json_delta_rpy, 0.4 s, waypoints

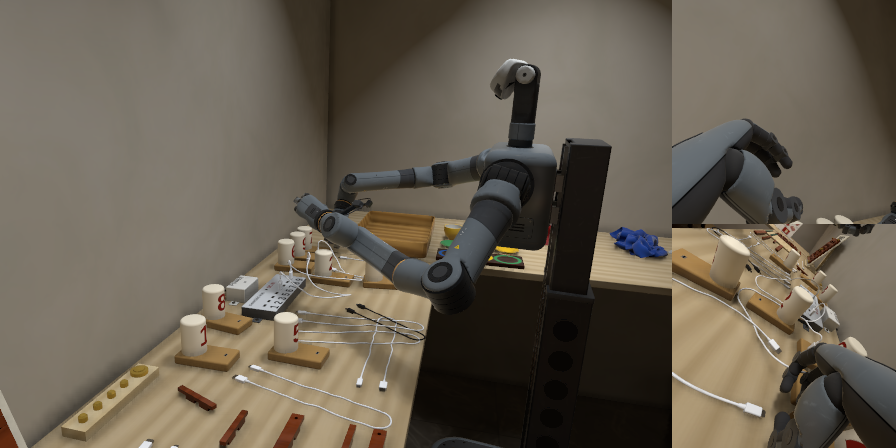R 632 -224 45, 1 0 -100, 13 99 0, 12, tips 17 27 108, 26 66 109, 6 44 75, -13 40 67. L 596 102 258, 32 -87 -37, -83 -6 -56, 34, tips 17 -22 123, 26 -72 124, 6 -72 125, -13 -40 67. Base. Camera 49 1438 607, 32 -91 -26, -94 -34 3

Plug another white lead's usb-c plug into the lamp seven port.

{"right": {"position": {"x": -9.4, "y": -1.1, "z": -47.1}, "rotation": {"roll": -0.6, "pitch": 0.1, "yaw": 1.7}, "thumb": {"thumb_x": 0.0, "thumb_y": -0.2, "thumb_z": 0.0}, "index": {"index_x": -0.1, "index_y": 0.1, "index_z": 0.0}, "middle": {"middle_x": 0.0, "middle_y": -0.6, "middle_z": -0.4}, "ring": {"ring_x": -0.1, "ring_y": -0.4, "ring_z": -0.3}}, "left": {"position": {"x": -0.2, "y": -0.6, "z": 0.6}, "rotation": {"roll": -0.3, "pitch": -0.1, "yaw": 0.1}, "thumb": {"thumb_x": 0.1, "thumb_y": 0.2, "thumb_z": 0.0}, "index": {"index_x": -0.5, "index_y": -0.1, "index_z": 0.0}, "ring": {"ring_x": -0.2, "ring_y": -0.1, "ring_z": -0.5}}}
